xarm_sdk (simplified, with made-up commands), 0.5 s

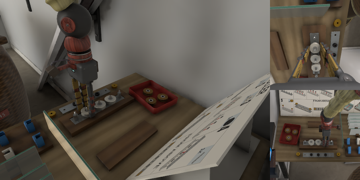R 476 136 44, -1 0 -100, -94 35 0, 42. Camera 790 -201 418, -32 76 -56, 91 42 5
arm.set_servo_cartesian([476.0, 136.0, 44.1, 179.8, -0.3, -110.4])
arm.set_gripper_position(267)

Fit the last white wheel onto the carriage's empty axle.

arm.set_servo_cartesian([475.9, 136.2, 44.3, 179.8, -0.3, -110.4])
arm.set_gripper_position(339)
